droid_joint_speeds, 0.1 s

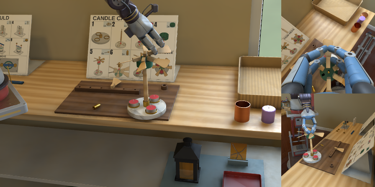R joints -1 34 120 15 -9 84, 754 3 260, 56 -3 -83, -13 -99 -6, 0, tips 18 -7 146, 18 6 146, -18 12 146, -18 -13 146. Torso joints 599. Base. Camera 59 -1078 731, 44 77 -45, 85 -52 -7

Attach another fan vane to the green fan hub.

[0.00, 0.02, -0.01, -0.03, -0.02, 0.03, 1.00, 0.000, 0.000, 0.000, 0.000, 0.000, 0.000, 0.000, 0.000, 0.000, 0.000, 0.000, 0.000, 0.000, 0.000, 0.000, 0.00]
